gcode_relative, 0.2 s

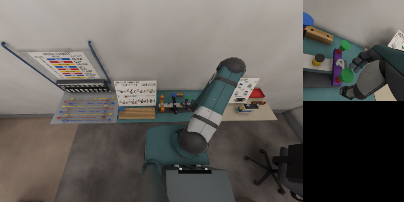R 410 -199 154, 0 0 -100, 85 -52 0, 46, tips 15 16 125, 23 77 126, 6 77 125. Head 0 62. Camera 5 172 1037, 47 0 -88, 0 -100 0

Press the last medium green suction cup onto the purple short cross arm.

G91 G1 X-8.6 Y5.4 Z-6.4 A0.0 B0.0 C0.0 S46.4
